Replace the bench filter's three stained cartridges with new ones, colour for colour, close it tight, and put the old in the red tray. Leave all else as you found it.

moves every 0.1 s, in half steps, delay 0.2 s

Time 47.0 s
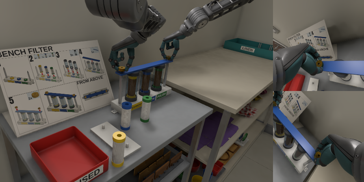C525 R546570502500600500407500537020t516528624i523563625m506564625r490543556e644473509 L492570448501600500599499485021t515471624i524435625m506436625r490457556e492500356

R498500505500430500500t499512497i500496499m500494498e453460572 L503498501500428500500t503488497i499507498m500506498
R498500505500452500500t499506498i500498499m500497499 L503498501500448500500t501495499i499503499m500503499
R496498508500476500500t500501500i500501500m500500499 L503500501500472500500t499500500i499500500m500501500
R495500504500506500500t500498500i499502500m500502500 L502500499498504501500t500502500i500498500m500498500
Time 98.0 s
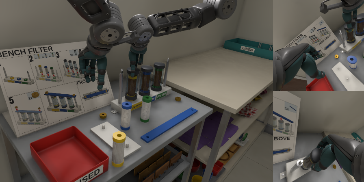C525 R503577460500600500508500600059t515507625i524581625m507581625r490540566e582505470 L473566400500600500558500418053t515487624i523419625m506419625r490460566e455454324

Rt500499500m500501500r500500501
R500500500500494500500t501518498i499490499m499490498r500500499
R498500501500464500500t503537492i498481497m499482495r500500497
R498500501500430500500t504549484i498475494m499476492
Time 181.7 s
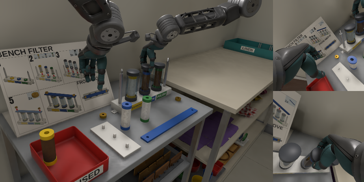C525 R519577475500600500452500588051t515513624i524579625m506579625r490542557e613501486 L473566400500600500557500418053t515487625i524419626m506419626r490460566e457454323

R501498502499382498500t501535491i498481497m500481495e489438625
R501498502497392499500t501533492i498482497m500483496
R499498503497400499500t501530493i498483497m500484496
R500498500497406499500t501527495i498487498m500487497
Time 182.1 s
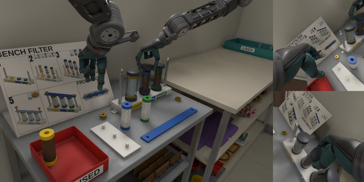C525 R519577475500600501403500524049t515514624i524578625m506578625r490543556e616491510 L473566400500600500557500418053t515487625i524419626m506419626r490460566e457454323

R500498500499410498500t501522497i498489499m500489498r500500499e411436589
R499494504499430498500t500515498i499492499m500492499e418444567
R499488504499462498500t500513498i499494499m500493499
R501482502t500511499m500494499
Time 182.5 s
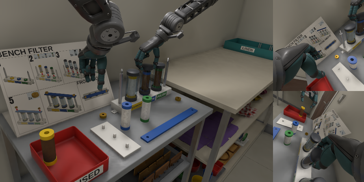C525 R519576475499600501409500458049t514514625i524578625m507578625r490543556e603479530 L473566400500600500557500418053t515487625i524419626m506419626r490460566e457454323

R501478497t501514498i499493499m500492498
R499480498t502520497i499490499m500489497r500500501
Rt502527495i498487498m499487496
Rt502528495i498486498m499486497
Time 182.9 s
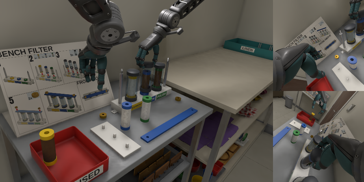C525 R519573475500600501417500444050t514513624i524578625m507578626r490543555e597473535 L473566400500600500557500418053t515487625i524419626m506419626r490460566e457454323

hold
Rt502527495i499487498m500487497
R500496500t502525495i499488498m500488497 L501500502t500497500i500503500m500503500
R500482500t502523496i498489498m500489497 L510496516500498500500t500493499m500503499
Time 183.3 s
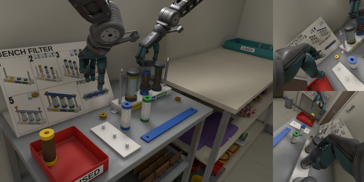C525 R519572475500600500417500444049t514513624i524577625m506578625r490543556e598473535 L473566400500600500557500418053t515487625i524419626m506419626r490460566e457454323

R501464502t502522496r500500499 L521488535t500498500
R501436502i498490498m500490497 L540480564500496500500
R500414500 L552476586500494500500
R500402500 L561478599500494500500
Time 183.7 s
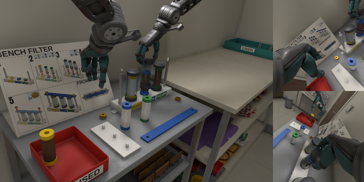C525 R519569475500600500417500444049t514513624i524577625m506578625r490543556e598471536 L475565403500600500558500419046t515483624i524422626m506422625r490460566e458456323

R501402502t502524495i499488498m501489497 L561482601500494500500e546592541
R506410511498506501500t502525495m501488497 L564488602500494500500
R512422523498516501500 L563492605500494500500
R526444542500526500500t502524496m500488497 L564498602500494500500
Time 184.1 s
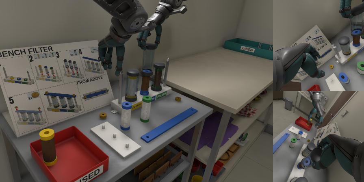C525 R519550475500600501417500444049t514513624i523578625m506578625r490543555e602463541 L486561421500600500562500421048t515485625i524422626m506422625r490460566e466472328

R533460556500532500500 L562500603500492500500e566584578
R535476564500536500500 L564506602500492500500e567574587
R534484564500538500500t502523496i498489498m500489497 L562514603500492500500e567566593
R533492563500538500500t502522497i498489499 L560528597500494500500
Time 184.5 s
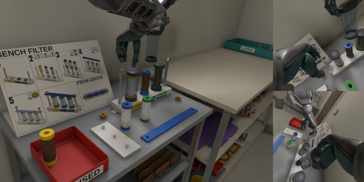C525 R523538483500600500410500457049t514513624i524578625m507578625r490543555e614456542 L499560442500600500565500424048t515485625i524422626m506422625r490460566e479490342

R533496563500538500500 L558538596500494500500
R533498563500538500500m500490498 L556548591502494499500
R533502563500538500500 L550552582502494499500
R532506561501538502500 L535552556
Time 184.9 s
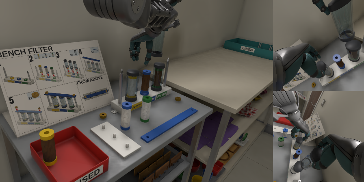C525 R530535496500600500401500483050t515513624i524578625m507578625r490543555e627449539 L511565462500600499569500427048t515485625i524422626m506422625r490460566e493502361

R532512561501536502500 L517544530e515506541
R533518563500536500500 L503528508
R534522566500536500500
R533522558502532499500t501521496i499489498
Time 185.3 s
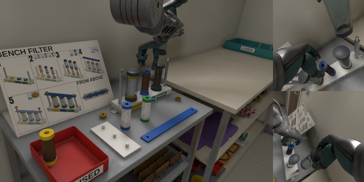C525 R537537508500600500400500509050t515513624i524578626m506578625r490543555e636444536 L519576475500600500571500429048t515485625i524422626m506422625r490460566e502505375

R524520544502526499500
R512512523500516500500 L500500500
hold
hold
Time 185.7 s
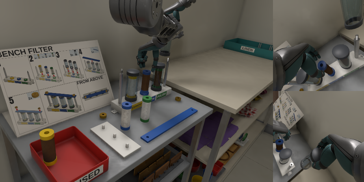C525 R543541520500600500405500531050t514513624i524578625m506578625r490543555e639441534 L519577475500600500571500429048t515485625i524422626m506422625r490460566e501505376

hold
hold
R500500500
L500508500
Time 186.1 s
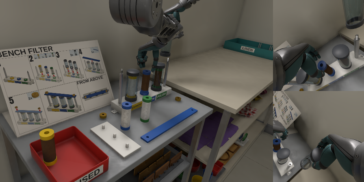C525 R544542521500600500406500534050t514513624i524577625m506578625r490543555e639441534 L519577475500600500571500429048t515485625i524422626m506422625r490460566e502505376

L500528500
L500544500t500497499i500502499m500501500
L500550500t501482497i499509499m500508499r500500498
L500540500t500495500i500503500m500502500r500501500
L500522500t501480496i499511499m500510498r500500498
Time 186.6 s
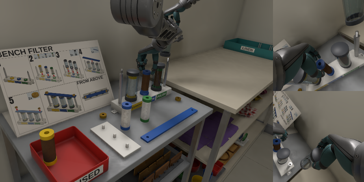C525 R544542521500600500406500534050t514513624i524577625m506578625r490543555e639441534 L519582475500600500571500429046t515484624i524423625m506422625r490460566e502506377

Lt499506501i501498501m500499501r500500501
Lt500508501
Rt502522496 Lt501489498i500507499m500505499r500500501
Lt503467489i498518495m499515495r500500497
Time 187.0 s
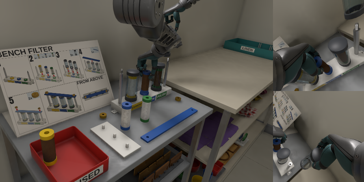C525 R544542521500600500406500534050t514513624i524577625m506578625r490543555e639441534 L519587475500600500571500429032t515475624i523428625m506428624r490460565e503506379

Lt505454478i497525492m499522491
Lt505459480i497522492r500500497
Lt506460481i497523492r500500497
Rt502521497 Lt505464484i497521493m500519493
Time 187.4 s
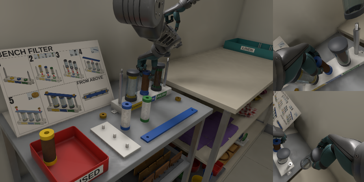C525 R544542521500600500406500534049t514513624i524578625m506578625r490543555e639441534 L519587475500600500571500429028t515473623i524430625m506430624r490460563e503506379

L500492500t505468487i498518495m500516494r500500497
L500480500t504474491i498515496m500513496r500499497
L501466502t503481494i499511497m500509497
L499454504t501485496i499509498m500507498r500499498
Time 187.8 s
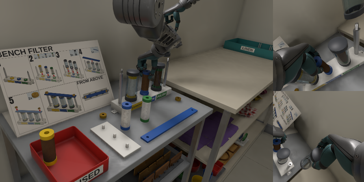C525 R544542521500600500406500534050t515513624i524578625m506578625r490543555e639441534 L519587475500600500571500429028t515473624i524429625m506430625r490460560e503506378

L499454503t500488497i499508498m500505498r500499498e490498491
L497464499t500491498i499507499m500504499
L499478498t501488498m500505499r500499499
L502488499t502481495i499510498m500508498r500499500
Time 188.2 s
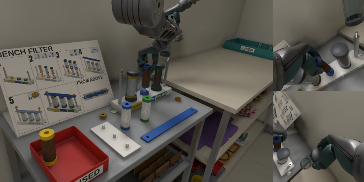C525 R544542521500600500406500534050t515513624i524578625m506578625r490543555e639441534 L519579475500600501571500429029t515474624i524429625m506430625r490458557e502505376

Lt502474491i498513496m500511496
Lt502475492
Li498514496m500512496
L499500498
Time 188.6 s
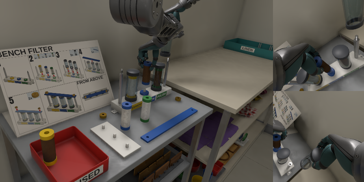C525 R544542521500600500406500534050t515513624i524578625m506578625r490543555e639441534 L519576475500600500571500429029t515474624i524429625m506430625r490457556e502505376

L499494485
L500486464
L499474432t502477493i498514497m500511497
L499466407
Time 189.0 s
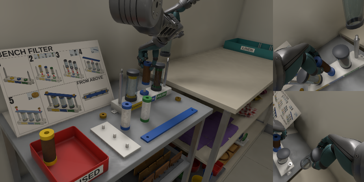C525 R544542521500600500406500534050t515513624i524578625m506578625r490543555e639441534 L519576474500600500571500429028t515474624i524429625m506430625r490457556e501505375

L494462394t502478493i498513497m500510497e468474405
L491464391t501480494i498512497m500509497e465468406
L485470391t501481495e461460408
L478476391t501482495i499511498m500508497e458452411
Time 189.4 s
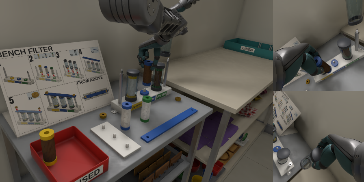C525 R544542521500600500406500534050t515513624i524578625m506578625r490543555e639441534 L519570457500600500571500429028t515474624i524430625m506430625r490457556e497502359

L468484392e451444416
L462490393t501483496i499510498e447436423
L455496393t501484496m500507498e443430429
L454498395t501485496i498509498m500506498e442426438
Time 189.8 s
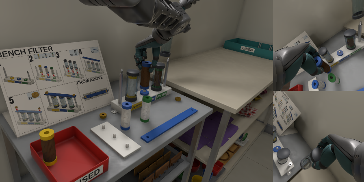C525 R544542521500600500406500534050t515513624i524578625m506578625r490543555e639441534 L514564435500600500571500429029t515474624i524430626m506430625r490457556e488492340

L452500396t501485496i498508498e443424446
L452502396t501486496e443420454
L449506397t501485496e445420464
L447510400t501484496i499509498m500507498e448424474
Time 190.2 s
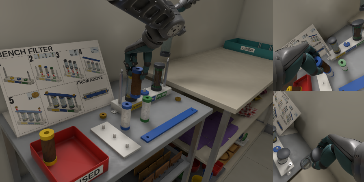C525 R544542521500600500406500534050t515513624i524578625m506578625r490543555e639441534 L505563414500600501571500429029t515475624i524430626m506430625r490457556e476477327

L443518406t501481495i499511498m500508498
L438528410t501480494m500508497
L433538418498498501500
L430546423t502482495i499510497
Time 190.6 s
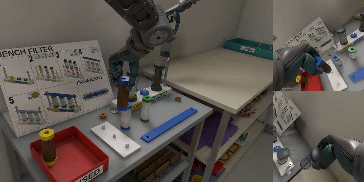C525 R544542521500600500406500534050t515513624i524578625m506578625r490543555e639441534 L495565394500600501571500429029t515474624i524430626m506430625r490457556e465462321

L428552430t501483496m500507498
L427554432t501484496i498509498
L441544447t502482495i498510498
L459530462
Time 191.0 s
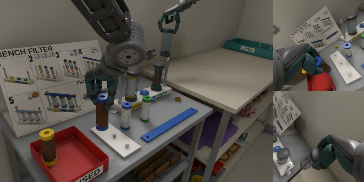C525 R544542521500600500406500534050t515513624i524578625m506578625r490543555e639441534 L481574378500600500571500430029t515474624i524430625m506430625r490457556e460454320

L480516480
hold
hold
hold
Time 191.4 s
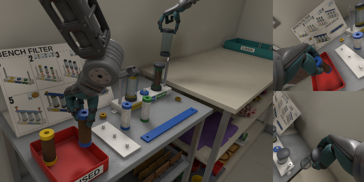C525 R544542521500600500406500534050t515513624i524578625m506578625r490543555e639441534 L471581369500600500571500430029t515474624i524430626m506430625r490457556e460454321

hold
L500524500
L500550500
L500566500
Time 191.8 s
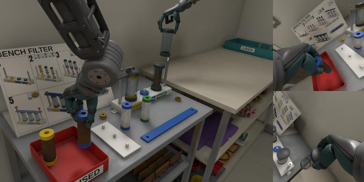C525 R544542521500600500406500534050t515513624i524578625m506578625r490543555e639441534 L471581369500600500571500430029t515474624i524430626m506430625r490457556e460454321

L500564500
L500552500
L502536499t501487497i499507498m500506498
L500516500t500496499i500503499m500502499
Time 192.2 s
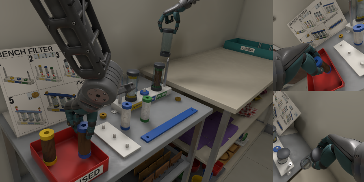C525 R544542521500600500406500534050t515513624i524578625m506578625r490543555e639441534 L471593369500600500571500430029t515474624i524430626m506430625r490457556e465463322

Lt500501500i500499500m500499500
L500500500t500503500i500497500m500497500
Lt500504500i500495500m500495500
Lt500506500i500495500m500494500r500502504
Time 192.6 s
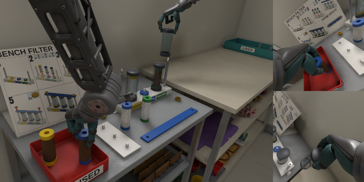C525 R544542521500600500406500534050t515513624i524578625m506578625r490543555e639441534 L471597369500600500571500430031t515476624i524429626m506430625r490457556e468467323

Lt500504500i500498500m500498500r500503506
Lr500502506
Lr500500505
Lr500500504
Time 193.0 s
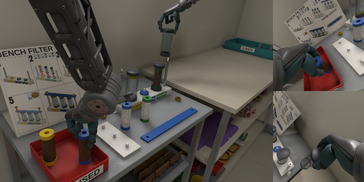C525 R544542521500600500406500534050t515513624i524578625m506578625r490543555e639441534 L471597369500600500571500430042t515481624i524424626m506424625r490459560e468467323

hold
hold
L500482500
L501464504i500501500e477472495
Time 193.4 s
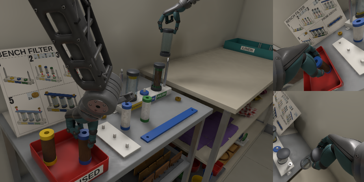C525 R544542521500600500406500534050t515513624i524578625m506578625r490543555e639441534 L471597369500600500571500430042t515482624i524424626m506425625r490460565e468467323

L511450519
L524452543t500506500i500495500m500494500
L541460568
L549472584
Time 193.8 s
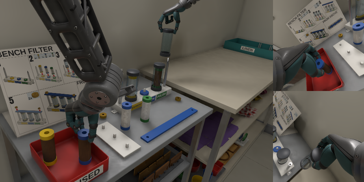C525 R544542521500600500406500534050t515513624i524578625m506578625r490543555e639441534 L472591370500600500571500430042t515482624i524425626m506425625r490460566e465463322

Rt503521497i497489498 L555482595
L558490596
L556496597e530556525
Rt501523496m500490497 L556500597
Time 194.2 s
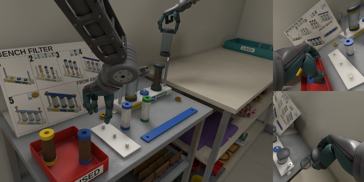C525 R544542521500600500406500534050t515513624i524578625m506578625r490543555e639441534 L481585386500600500571500430053t515487624i524419626m506419625r490460566e467466323

L555500595
Rt501524496i499488498m501489497 L556500591
Rt501525496 L543500572
L529500551
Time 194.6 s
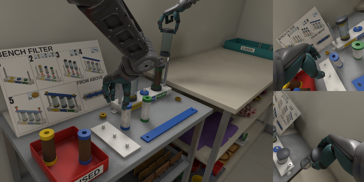C525 R544542521500600500406500534050t516513624i523578625m506577625r490543555e639441534 L493585405500600500571500430053t515487624i524419626m506419625r490460566e474478329

Rt500525496 L514500522
Rt500524496 L505500509
hold
hold
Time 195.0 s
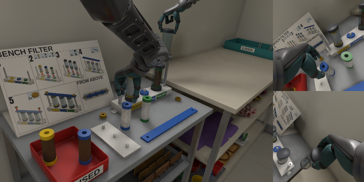C525 R544542521500600500406500534049t515513624i523578625m507577625r490543555e639441534 L499585416500600500571500430053t515487624i524419626m506419625r490460566e480485334

hold
L499514498
L499530498
L499548498e507516519
L500556500t500494500i500505500m500505500
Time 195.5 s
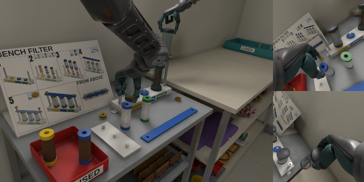C525 R544542521500600500406500534050t515513624i523577625m507577625r490543555e639441534 L499586416500600500571500430053t515487624i524419626m506419625r490460566e480485334

L500552500
L502540499t500495500i500505500m500505500
L499522498t500497500i499502500m500501500
Lt501487498i499507499m500506499r500500498
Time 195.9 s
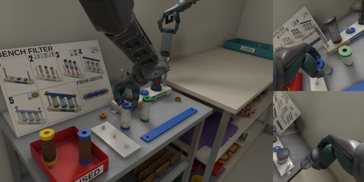C525 R544542521500600500406500534050t515513624i523577625m507577625r490543555e639441534 L499596416500600500571500430045t515483624i524423626m506423625r490460566e483489338

Rt501523496i499489498m500490497 L500500500t500495499i500504499m500503499r500499500
Lt501488498i500508499m500507499r500499498
Lt502481495i499512498m500510498r500500497
L500498500t503475492i498514496m500512496r500500497
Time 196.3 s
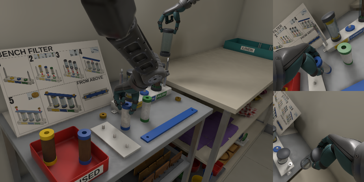C525 R544542521500600500406500534050t515513624i523577625m507578625r490543555e639441534 L499599416500600500571500430033t515476624i524428625m506428624r490460565e484490339

L500488500i498514496r500500497
L500478500t502478494i498514497m500511497r500500497
L500464500t501483496i499511498m500508498
L500456500t501484496i499510498m500507498r500499497
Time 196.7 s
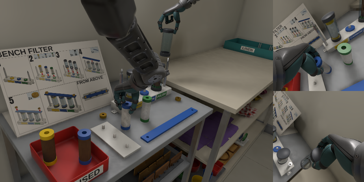C525 R544542521500600500406500534050t514513624i524577625m507578625r490543555e639441534 L499598416500600500571500430029t516474623i524430625m506430624r490459561e484490339

L500456500t501488497i499508498m500505498
L500464500t501491498i499506499m500504499r500499498
L500480500m500503499r500499498
L500492500
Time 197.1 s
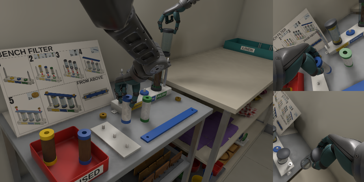C525 R544542521500600500406500534050t514513624i524577625m507578625r490543555e639441534 L499590416500600500571500430029t515475624i524430625m506431624r490458558e481487335

Lr500499499
hold
hold
L508486506
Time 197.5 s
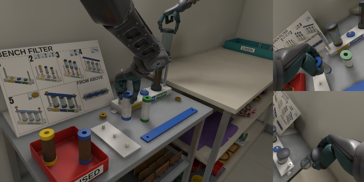C525 R544542521500600500406500534050t514513624i524577625m507578625r490543555e639441534 L499587416500600500571500430030t516475624i524430625m506430625r490457556e481486334

L520468514e497498499
L536442523e502500499
Rt502524496i498488498m500489498 L546426533
L555418542
L558420549
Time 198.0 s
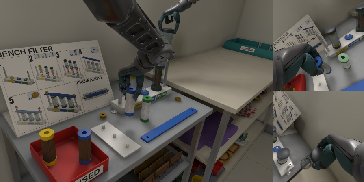C525 R544542521500600500406500534050t514513624i524577625m507578625r490543555e639441534 L503581418500600500571500430030t516475624i524430625m506430625r490457556e481486334

L554430563
L553446577e543540544
L545466592
Rt502523496i498489498 L540484600
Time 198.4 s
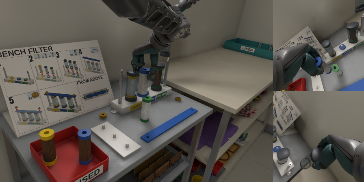C525 R544542521500600500406500534050t514513624i524577625m507578625r490543555e639441534 L514565428500600500571500430030t516475624i524430625m506430625r490457556e487489336

L529500604
Rt502522496m500490497 L519512608
L503528605e523534589
Rt501523496m500489497 L491540601502502499500
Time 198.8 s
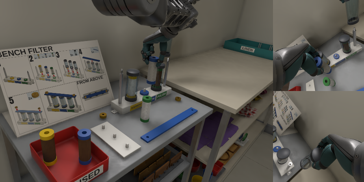C525 R544542521500600500406500534050t515513624i523578625m507578625r490543555e639441534 L523561447500600500571500430030t516475624i524430625m506430625r490457556e498499350

Rt501524496i499488498 L477548591
Rt501525496 L475548579
L480544552
L490536525
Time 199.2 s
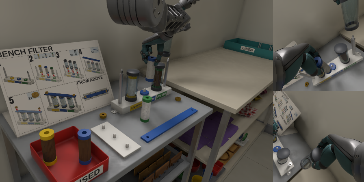C525 R544542521500600500406500534050t515513624i523577625m507578625r490543555e639441534 L522569468500600500571500429030t516475624i524430625m506430625r490457556e502504368

Rt502524496 L498522505
L500508500
hold
hold
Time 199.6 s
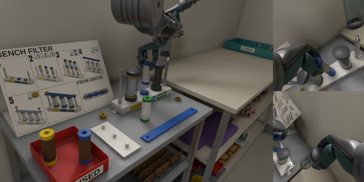C525 R544542521500600500406500534049t514513624i524577625m507578625r490543555e639441534 L519576475500600500571500429030t516475624i524430625m506430625r490457556e502505375

L500514500
L500526500
L500532500
L500528500
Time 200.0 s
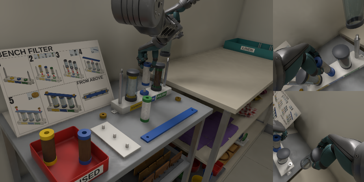C525 R544542521500600500406500534049t515513624i524577625m507578625r490543555e639441534 L519578475500600500571500429030t516475624i524430625m506430625r490457556e503505375

L499526498
L499526498t501487497i498508498m500506498
L499524498t502477493i498514497m500511497r500500501e497500510
L499524498t503469489i498517495m500514495e495500510
